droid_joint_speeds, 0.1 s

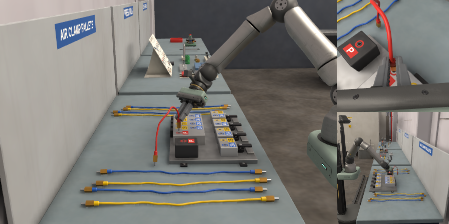R joints 56 42 33 104 47 40 -119, 591 -135 116, 50 59 -64, 77 -64 0, 10. Torso joints 487. Base. Camera 587 1189 552, 3 -95 -30, -100 -3 -2

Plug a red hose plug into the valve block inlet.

[0.02, 0.05, -0.01, 0.05, 0.16, -0.04, -0.24, 1.00, -0.002, 0.000, 0.000, 0.00]
